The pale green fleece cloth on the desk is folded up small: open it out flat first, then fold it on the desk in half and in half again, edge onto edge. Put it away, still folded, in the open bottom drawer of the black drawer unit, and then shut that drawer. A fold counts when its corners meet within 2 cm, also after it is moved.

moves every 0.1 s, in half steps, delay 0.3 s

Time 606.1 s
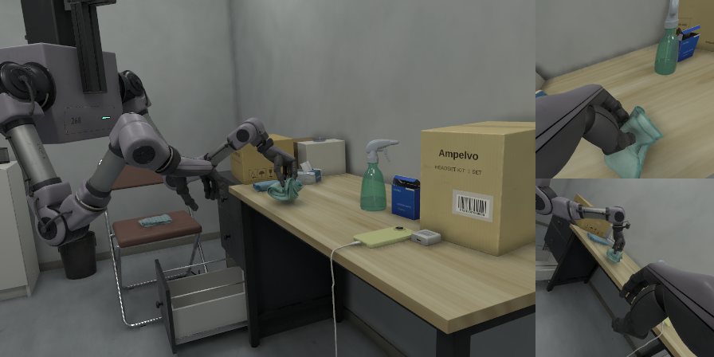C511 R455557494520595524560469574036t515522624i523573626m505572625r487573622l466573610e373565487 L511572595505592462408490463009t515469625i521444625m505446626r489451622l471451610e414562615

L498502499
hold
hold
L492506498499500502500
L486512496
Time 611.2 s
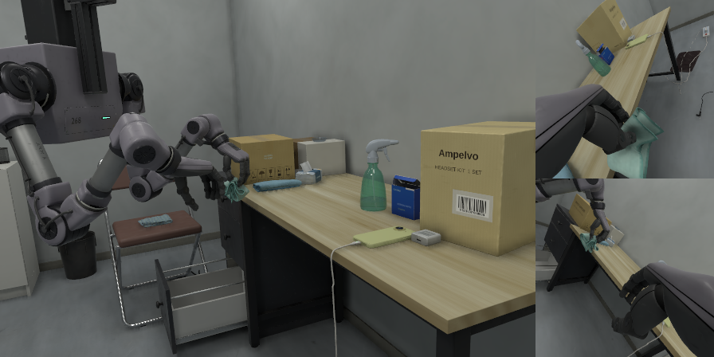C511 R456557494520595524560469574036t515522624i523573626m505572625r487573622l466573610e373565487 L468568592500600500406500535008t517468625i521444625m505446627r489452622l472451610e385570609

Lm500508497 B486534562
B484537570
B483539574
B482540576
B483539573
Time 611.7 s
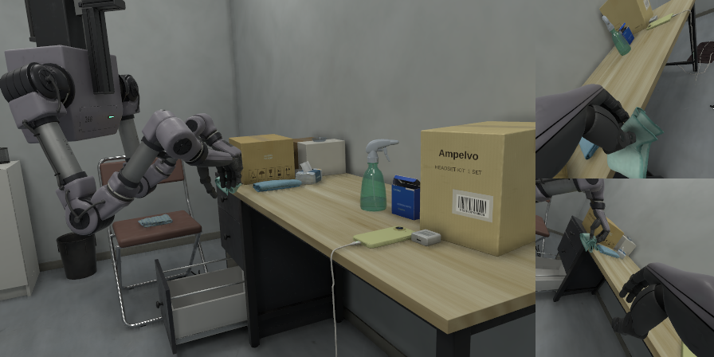C511 R463557528515595527546469583036t515522624i523573626m505572625r487573622l466573610e382565504 L459567626500600500402500519008t516468625i521444625m505446627r489452622l472452610e376570626

L498500499 B484537569
Li499509497m500508496 B486534564
B488529554
B491523542
Lt501482495i499509497 B494515528
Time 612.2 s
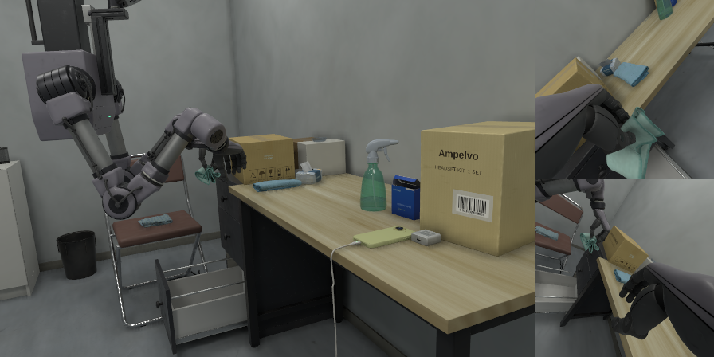C511 R463557581507595530522469593036t515522624i523573626m505572625r487573622l466573610e391565536 L432567674500600500400500492008t516468625i521444625m505447627r489452622l472452610e352570653

B497507514
hold
Li499510497
Lt501481494m500509496
hold
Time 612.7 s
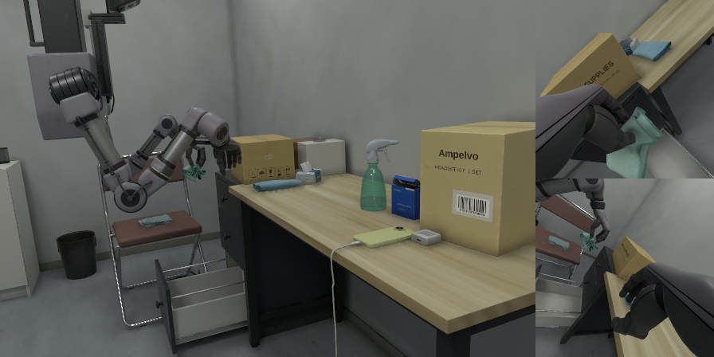C511 R458557603504595531511469594036t515522624i523573626m505572625r487573622l466573610e392565553 L417567693500600500402500480008t515469625i521445626m505447627r489452622l472452610e337570663

hold
hold
Li499510496
hold
hold
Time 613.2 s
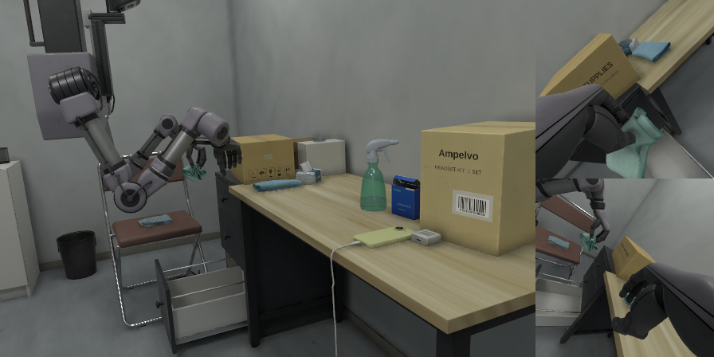C511 R458557602504595531511469594036t515522624i523573626m505572625r487573622l466573610e392565553 L417567692500600500402500481008t515469625i521445626m505447627r489452622l472452610e338570663

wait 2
R500506500 L500506500
R500514500e500514500 L500512500e500514500
R500522500e502524501 L500522500e502524501
R500528500e503532499 L500528500e504532502
R500534500e502536501 L500534500e502536501
R500542500e500542500 L500542500e500542500
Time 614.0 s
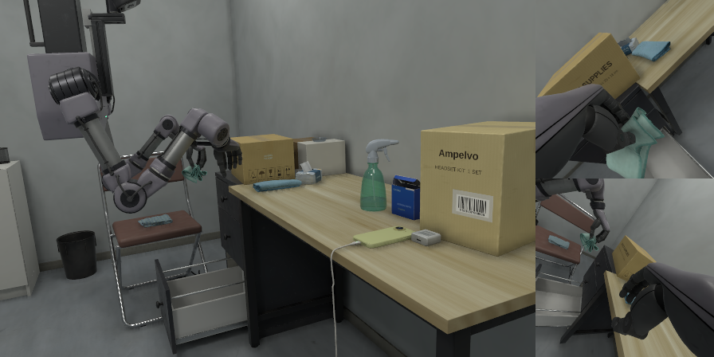C511 R458559602504595531511469594036t515522624i523573626m505572625r487573622l466573610e391566553 L417569692500600500402500481008t515469625i521445626m505447627r489452622l472452610e337571663

R500548500e496544498 L500550500e495544497
R500554500e494544499 L500554500e493544497
R500552500e496544500 L498550499e495544497
R500544500e498544499 L500544500e498544499
R500540500e500542500 L500540500e500542500
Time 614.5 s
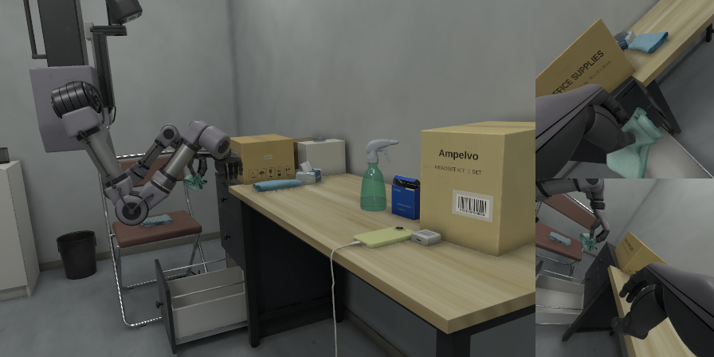C511 R458569602504595531511469594036t515522624i523573626m505572625r487573622l466573610e391576553 L417579692500600500402500481008t515469625i521445626m505447627r489452622l472452610e337581663

R500542500e500542500 L500542500e500542500
R500540500e500542500 L500540500e502542501
R500542500e500542500 L500542500e502542501
R500540500e500542500 L500540500e502542501
R500544500e498542499 L500542500e500542500
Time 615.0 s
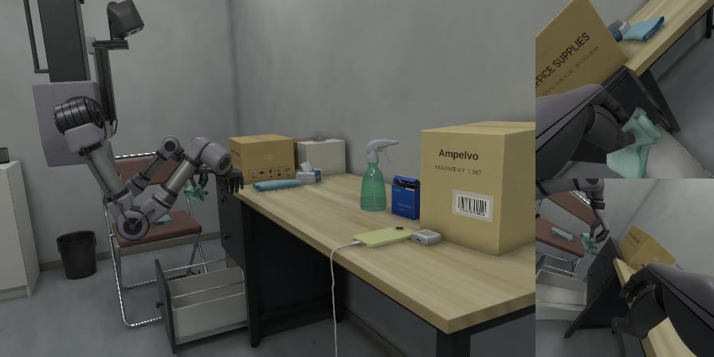C511 R458581602504595531511469594036t515522624i523573626m505572625r487573622l466573610e391587553 L417591692500600500402500481008t515469625i521445626m505447627r489452622l472452610e336592662

R500542500e500542500 L500540500e500542500
R500540500e500542500 L500540500e502542501
R500542500e500542500 L500544500e500542500
R500540500e500542500 L500542500e500542500
R500540500e500542500 L500540500e502542501
